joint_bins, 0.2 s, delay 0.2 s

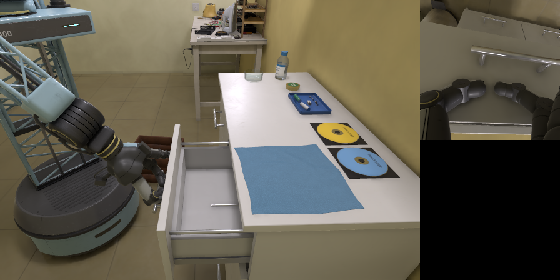R joints 37 74 39 99 -36 5 -135, 792 49 721, 34 46 -82, -80 59 0, 12, tips 0 -19 158, 30 123 159, 0 17 160, -30 123 158. Torso joints 560. Camera 1220 -219 1216, -57 60 -56, 73 69 0

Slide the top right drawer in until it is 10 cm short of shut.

119 131 129 117 129 132 131 22 128 128 128 128 128 128 128 128 128 128 129 128 128
